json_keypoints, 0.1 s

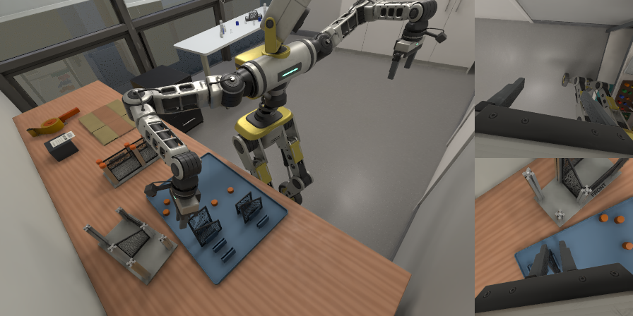R 251 -581 968, -4 -37 -93, -99 12 0, 22. L 300 431 1069, 0 0 -100, 0 -100 0, 110. Base. Camera 676 -583 1551, -63 34 -70, 58 80 -13
{"right": {"points": [256.3, -536.7, 1079.5, 272.4, -583.5, 968.1, 230.4, -578.5, 968.0]}, "left": {"points": [299.9, 430.7, 1189.1, 300.1, 365.8, 1069.0, 299.9, 495.8, 1069.1]}, "base": [0.0, 0.0, 0.000]}

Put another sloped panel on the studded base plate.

{"right": {"points": [269.6, -507.8, 1071.4, 292.1, -549.6, 959.2, 249.7, -550.6, 959.1]}, "left": {"points": [300.1, 430.8, 1189.1, 300.3, 365.8, 1069.0, 300.0, 495.8, 1069.1]}}
